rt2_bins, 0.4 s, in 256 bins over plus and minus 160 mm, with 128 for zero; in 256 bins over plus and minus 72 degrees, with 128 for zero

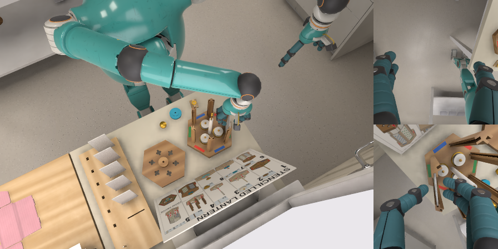R 480 129 1014, -3 -6 -100, -52 -85 7, 24, tips 0 -21 145, 12 20 147, -12 20 147. L 416 433 1107, 0 0 -100, 0 -100 0, 126, tips 0 75 145, 12 -74 147, -12 -74 147. Base. Camera 733 -149 1885, -33 15 -93, 47 88 -3

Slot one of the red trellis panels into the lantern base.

0 160 88 148 129 128 115 207 128 128 128 128 128 128 128 128 128 128 128 128 128 128 128 0 128 128 128 128 128 128 128 128 128 128 128 128
